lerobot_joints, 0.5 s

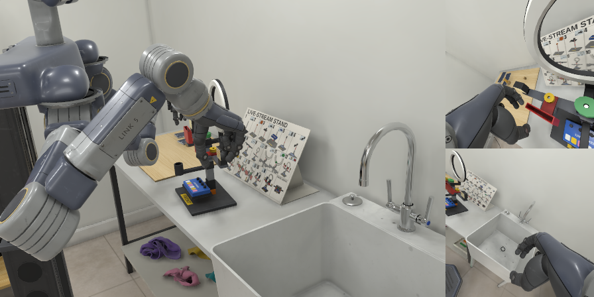R joints 94 82 -51 110 109 -93 -1, 348 -331 494, -7 16 -98, 91 42 0, 35, tips 15 22 124, 23 71 126, 7 72 126, -10 41 66, -21 39 60. L joints 38 32 17 103 -13 -96 -1, 358 567 308, -2 1 -100, -48 -87 0, 40, tips 15 -19 124, 24 -75 125, 7 -74 125, -10 -40 66, -21 -39 59. Torso joints 742. Base. Camera 219 -1150 828, 16 92 -36, 98 -20 -8
{"right_j1.pos": 94.0, "right_j2.pos": 81.5, "right_j3.pos": -50.8, "right_j4.pos": 110.1, "right_j5.pos": 109.5, "right_j6.pos": -93.4, "right_j7.pos": -1.1, "right_grip.pos": 36, "right_thumb_x.pos": 15.0, "right_thumb_y.pos": 22.0, "right_thumb_z.pos": 124.2, "right_index_x.pos": 23.4, "right_index_y.pos": 71.5, "right_index_z.pos": 125.6, "right_middle_x.pos": 6.6, "right_middle_y.pos": 71.7, "right_middle_z.pos": 125.7, "right_ring_x.pos": -9.8, "right_ring_y.pos": 40.5, "right_ring_z.pos": 66.2, "right_little_x.pos": -21.5, "right_little_y.pos": 38.9, "right_little_z.pos": 59.6, "left_j1.pos": 38.2, "left_j2.pos": 31.6, "left_j3.pos": 16.8, "left_j4.pos": 102.8, "left_j5.pos": -13.0, "left_j6.pos": -95.8, "left_j7.pos": -0.6, "left_grip.pos": 42, "left_thumb_x.pos": 15.0, "left_thumb_y.pos": -19.2, "left_thumb_z.pos": 123.9, "left_index_x.pos": 24.2, "left_index_y.pos": -74.7, "left_index_z.pos": 124.9, "left_middle_x.pos": 6.6, "left_middle_y.pos": -74.1, "left_middle_z.pos": 124.9, "left_ring_x.pos": -9.9, "left_ring_y.pos": -40.4, "left_ring_z.pos": 66.0, "left_little_x.pos": -21.3, "left_little_y.pos": -38.7, "left_little_z.pos": 59.2, "t1.pos": 742.5, "forward.pos": 0.0, "left.pos": 0.0, "turn_left.pos": 0.0}

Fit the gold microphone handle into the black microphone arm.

{"right_j1.pos": 93.9, "right_j2.pos": 81.6, "right_j3.pos": -50.8, "right_j4.pos": 110.1, "right_j5.pos": 109.4, "right_j6.pos": -93.3, "right_j7.pos": -1.0, "right_grip.pos": 36, "right_thumb_x.pos": 14.8, "right_thumb_y.pos": 21.5, "right_thumb_z.pos": 124.2, "right_index_x.pos": 23.4, "right_index_y.pos": 71.4, "right_index_z.pos": 125.6, "right_middle_x.pos": 6.6, "right_middle_y.pos": 71.8, "right_middle_z.pos": 125.7, "right_ring_x.pos": -9.9, "right_ring_y.pos": 40.6, "right_ring_z.pos": 65.5, "right_little_x.pos": -21.3, "right_little_y.pos": 38.9, "right_little_z.pos": 59.6, "left_j1.pos": 38.2, "left_j2.pos": 31.6, "left_j3.pos": 16.8, "left_j4.pos": 102.7, "left_j5.pos": -13.0, "left_j6.pos": -95.8, "left_j7.pos": -0.5, "left_grip.pos": 42, "left_thumb_x.pos": 15.2, "left_thumb_y.pos": -19.0, "left_thumb_z.pos": 124.0, "left_index_x.pos": 24.1, "left_index_y.pos": -74.7, "left_index_z.pos": 124.9, "left_middle_x.pos": 6.5, "left_middle_y.pos": -74.2, "left_middle_z.pos": 124.9, "left_ring_x.pos": -9.9, "left_ring_y.pos": -40.4, "left_ring_z.pos": 65.3, "left_little_x.pos": -20.9, "left_little_y.pos": -38.7, "left_little_z.pos": 58.4, "t1.pos": 742.5, "forward.pos": -46.0, "left.pos": 149.1, "turn_left.pos": -2.9}
